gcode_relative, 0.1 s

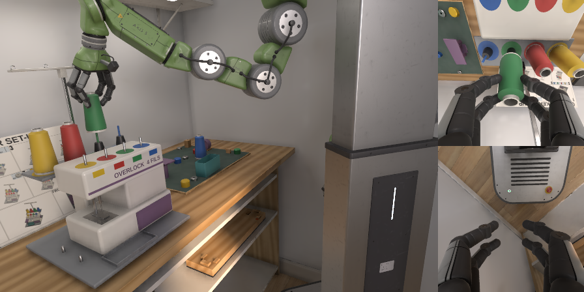R 229 -118 650, 0 0 -100, 0 100 0, 40, tips 18 -28 146, 18 28 147, -18 28 147, -18 -28 147. L 130 762 1161, 25 26 -93, -70 72 1, 29, tips 19 22 146, 18 -23 146, -18 -20 145, -18 20 145. Base. Camera -758 586 1236, 94 -20 -27, -22 -97 -7

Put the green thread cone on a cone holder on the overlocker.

T1 G91 G1 X0.0 Y0.0 Z0.0 A0.0 B0.0 C0.0 S39.9
T2 G91 G1 X-0.2 Y-0.2 Z-6.6 A0.0 B0.0 C0.0 S14.5
